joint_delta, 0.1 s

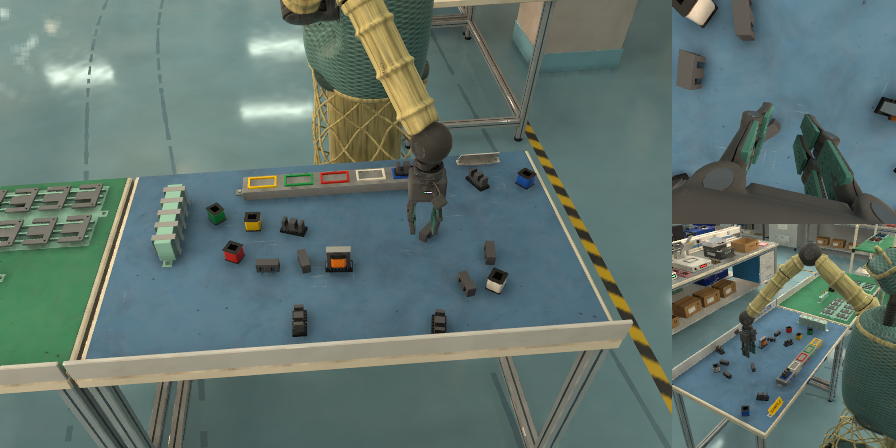R joints 131 0 21 96 -26 -40 46, 771 -34 94, 0 0 -100, -20 -98 0, 39. Torso joints 614. Base. Camera 1687 -350 1027, -71 8 -70, 15 99 -4

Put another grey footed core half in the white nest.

R463501497418508461477500 B500500500
